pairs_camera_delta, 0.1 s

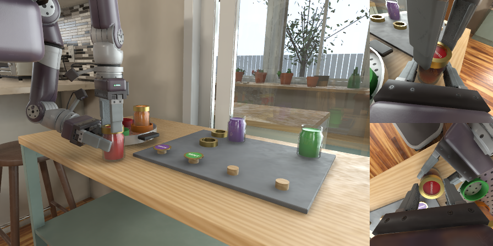R -194 6 655, -2 98 21, -61 -18 77, 57. L -194 50 667, 92 37 -13, -21 20 -96, 59. Base. Camera 245, 2 -98 -22

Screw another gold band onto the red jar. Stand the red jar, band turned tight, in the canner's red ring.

R: position x=+1 y=+2 z=+3 rotation rx=-0.6 ry=+29.9 rz=+6.1 grip=-10 | L: position x=-1 y=+1 z=+0 rotation rx=+0.0 ry=+0.1 rz=-0.1 grip=-10 | base forward=+0 left=+0 turn_left=+0.0
